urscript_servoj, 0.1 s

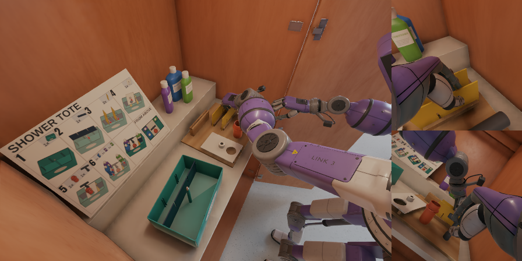R joints -24 11 19 134 57 -25 -38, 336 -253 126, 58 10 -81, 80 13 59, 14, tips 15 33 124, 21 61 125, 4 62 125, -13 61 121. L joints 73 -16 -79 50 16 -43 77, 534 -276 89, 4 -40 -92, -98 18 -12, 16, tips 15 -32 125, 21 -62 125, 4 -62 125, -12 -63 122. Torso joints 482. Base. Camera 302 406 697, 39 -55 -74, -86 -51 -7
servoj([-0.4248, 0.1971, 0.3332, 2.3393, 0.9971, -0.4361, -0.6600]) # right
rq_move(219) # right
set_thumb([0.015, 0.033, 0.124]) # right
set_index([0.021, 0.061, 0.125]) # right
set_middle([0.004, 0.062, 0.125]) # right
set_ring([-0.013, 0.061, 0.121]) # right
servoj([1.2767, -0.2710, -1.3761, 0.8763, 0.2855, -0.7545, 1.3502]) # left
rq_move(213) # left
set_thumb([0.015, -0.032, 0.125]) # left
set_index([0.021, -0.062, 0.125]) # left
set_middle([0.004, -0.062, 0.125]) # left
set_ring([-0.012, -0.063, 0.122]) # left
set_torso([0.482])
set_base([0.000, 0.000, 0.0000])

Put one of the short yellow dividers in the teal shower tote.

servoj([-0.4250, 0.1973, 0.3326, 2.3384, 0.9977, -0.4353, -0.6608]) # right
rq_move(217) # right
set_middle([0.004, 0.061, 0.125]) # right
servoj([1.2892, -0.2881, -1.4498, 0.8078, 0.3056, -0.6914, 1.4031]) # left
rq_move(239) # left
set_thumb([0.015, -0.039, 0.125]) # left
set_index([0.021, -0.057, 0.125]) # left
set_middle([0.004, -0.057, 0.125]) # left
set_ring([-0.012, -0.058, 0.122]) # left
